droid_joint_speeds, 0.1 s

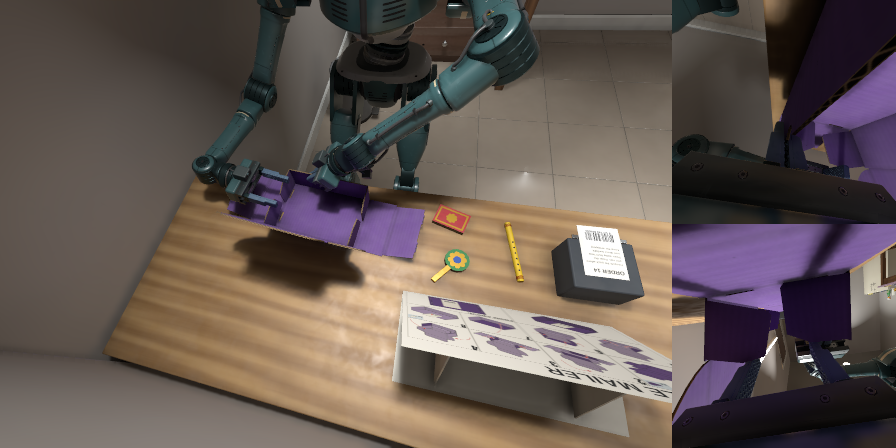R joints 26 18 -1 67 99 -94 91, 501 -156 87, 4 99 -15, -100 4 -3, 68. L joints 96 12 -129 90 156 -18 110, 426 -91 63, -7 -70 -71, 100 -6 -5, 3. Torso joints 419. Base. Camera 871 192 726, -42 -24 -88, -27 95 -13

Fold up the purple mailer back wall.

[0.00, 0.00, 0.00, 0.00, 0.00, 0.00, 0.00, 0.38, 0.00, 0.00, 0.00, 0.00, 0.00, 0.00, 0.00, 1.00, 0.000, 0.000, 0.000, 0.00]
